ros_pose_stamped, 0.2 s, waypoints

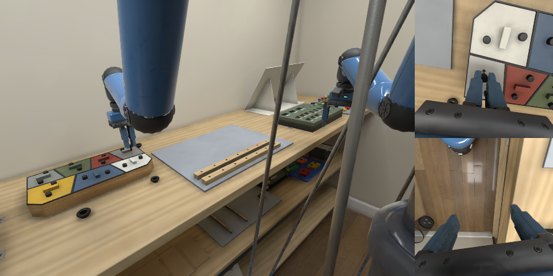R 456 -353 88, 0 0 -100, 74 67 0, 94. L 535 411 83, 0 0 -100, -50 87 0, 12. Base. Camera -189 230 364, 92 -13 -38, -16 -98 -6
right_pose: {position: {x: 0.4562, y: -0.3532, z: 0.0883}, orientation: {x: -0.406, y: -0.914, z: -0.001, w: 0.001}}
right_gripper: {position: 0.0940}
left_pose: {position: {x: 0.5354, y: 0.4111, z: 0.0827}, orientation: {x: -0.258, y: 0.966, z: 0.001, w: 0.001}}
left_gripper: {position: 0.0121}
base: {forward: 0.0000, left: 0.0000, turn_left: 0.000}

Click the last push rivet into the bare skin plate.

right_pose: {position: {x: 0.4562, y: -0.3529, z: 0.0884}, orientation: {x: -0.406, y: -0.914, z: -0.001, w: 0.001}}
left_pose: {position: {x: 0.5356, y: 0.4111, z: 0.0754}, orientation: {x: -0.258, y: 0.966, z: 0.000, w: 0.001}}
left_gripper: {position: 0.0000}
